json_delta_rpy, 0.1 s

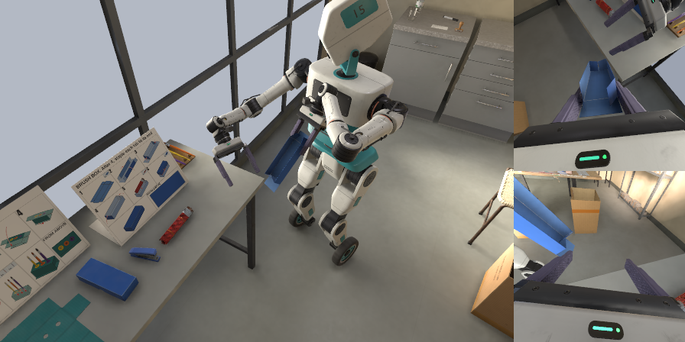R 559 -66 932, 4 83 -56, 100 -5 0, 128. L 335 9 1026, 56 -3 -83, -5 -100 0, 72. Base. Camera 1155 745 1919, -46 -56 -69, -77 63 0

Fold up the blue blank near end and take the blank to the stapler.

{"left": {"grip": 0.50}, "base": {"forward": 2.0, "left": 0.0, "turn_left": 0.5}}
